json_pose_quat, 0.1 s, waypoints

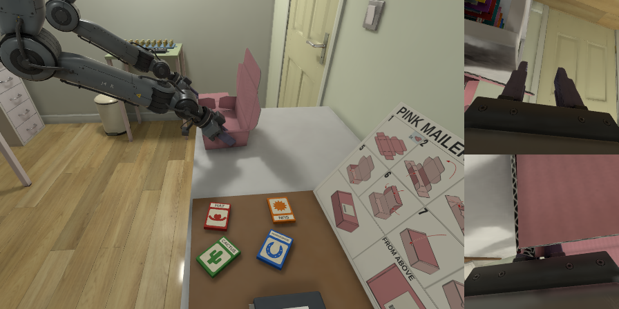R 395 -118 36, 67 11 -73, 0 99 15, 13. L 312 260 33, 71 0 -71, -1 100 0, 44. Base. Camera 269 -838 495, 15 80 -58, 98 -18 0
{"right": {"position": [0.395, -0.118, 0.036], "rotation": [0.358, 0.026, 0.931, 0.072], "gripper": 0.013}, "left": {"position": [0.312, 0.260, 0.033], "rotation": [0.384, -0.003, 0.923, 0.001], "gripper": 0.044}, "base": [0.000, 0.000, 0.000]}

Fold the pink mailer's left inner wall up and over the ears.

{"right": {"position": [0.394, -0.117, 0.034], "rotation": [0.356, 0.023, 0.932, 0.068], "gripper": 0.009}, "left": {"position": [0.312, 0.261, 0.033], "rotation": [0.383, -0.002, 0.924, 0.002]}, "base": [0.000, -0.001, 0.000]}
